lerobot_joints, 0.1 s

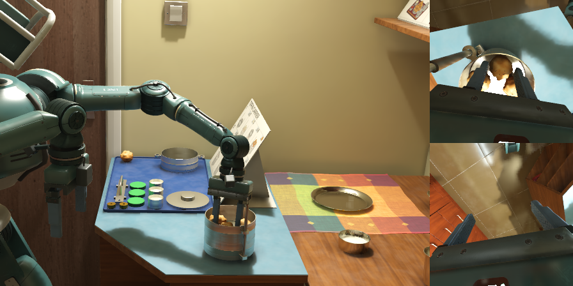R joints 121 68 -101 128 -70 96 -120, 333 -259 275, 1 1 -100, 0 100 1, 110. L joints 93 26 -112 60 113 -70 110, 589 175 97, -2 -18 -98, -99 15 0, 51. Torso joints 378. Base. Camera 786 -1288 797, -15 94 -31, 98 18 5
{"right_j1.pos": 121.3, "right_j2.pos": 67.9, "right_j3.pos": -101.2, "right_j4.pos": 128.0, "right_j5.pos": -69.9, "right_j6.pos": 96.4, "right_j7.pos": -119.9, "right_grip.pos": 100, "left_j1.pos": 93.1, "left_j2.pos": 25.7, "left_j3.pos": -111.9, "left_j4.pos": 59.7, "left_j5.pos": 113.1, "left_j6.pos": -69.9, "left_j7.pos": 109.8, "left_grip.pos": 46, "t1.pos": 378.1, "forward.pos": 0.0, "left.pos": 0.0, "turn_left.pos": 0.0}

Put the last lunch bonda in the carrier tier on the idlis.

{"right_j1.pos": 121.3, "right_j2.pos": 67.9, "right_j3.pos": -101.2, "right_j4.pos": 128.0, "right_j5.pos": -69.9, "right_j6.pos": 96.4, "right_j7.pos": -119.8, "right_grip.pos": 100, "left_j1.pos": 98.0, "left_j2.pos": 29.1, "left_j3.pos": -110.6, "left_j4.pos": 64.5, "left_j5.pos": 112.9, "left_j6.pos": -74.4, "left_j7.pos": 111.8, "left_grip.pos": 46, "t1.pos": 378.0, "forward.pos": -0.3, "left.pos": 0.0, "turn_left.pos": 0.0}
